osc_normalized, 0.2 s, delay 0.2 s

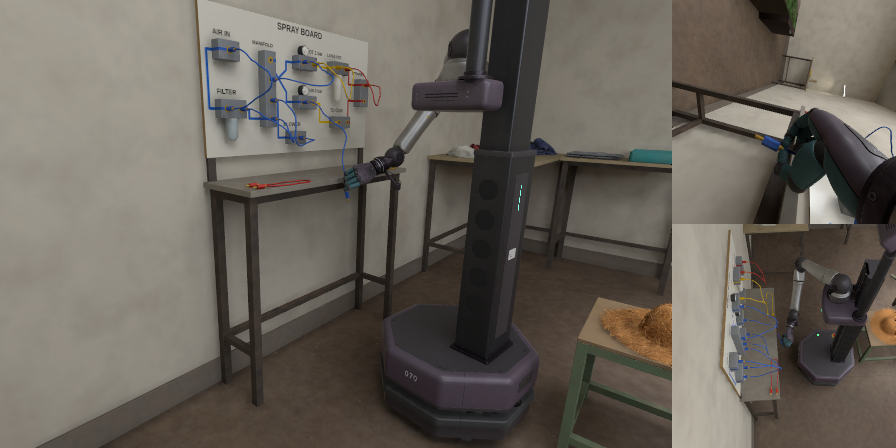R 405 188 742, 70 49 -52, -55 84 4, 0, tips 18 36 106, 19 53 108, 6 43 69, -10 41 62, -21 40 56. Base. Camera -649 1198 996, 71 -66 -25, -68 -74 2

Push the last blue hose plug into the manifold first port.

[-0.076, -0.071, 0.261, -0.096, -0.114, 0.171, 1.00, 0.000, 0.000, 0.000, 0.000, 0.000, 0.000, 0.000, 0.000, 0.000, 0.000, 0.000, 0.000, 0.000, 0.000, 0.000, 0.000, 0.000, 0.000]
